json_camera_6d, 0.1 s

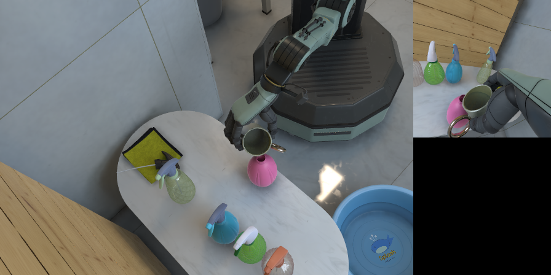R 134 4 1149, 20 67 71, -96 28 1, 70, tips 19 13 149, 27 101 150, 5 102 150, -16 98 145. Camera 1607, -15 -45 -88
{"arm": {"position": [0.134, 0.004, 1.149], "rotation": [0.189, 0.684, -0.705, -0.961, 0.277, 0.011], "gripper": 0.070, "thumb": [0.019, 0.013, 0.149], "index": [0.027, 0.101, 0.150], "middle": [0.005, 0.102, 0.150], "ring": [-0.016, 0.098, 0.145]}}

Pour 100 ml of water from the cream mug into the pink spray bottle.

{"arm": {"position": [0.134, 0.003, 1.146], "rotation": [0.200, 0.718, -0.667, -0.960, 0.278, 0.011], "gripper": 0.055, "thumb": [0.022, 0.052, 0.141], "index": [0.027, 0.077, 0.147], "middle": [0.005, 0.089, 0.148], "ring": [-0.016, 0.094, 0.145]}}
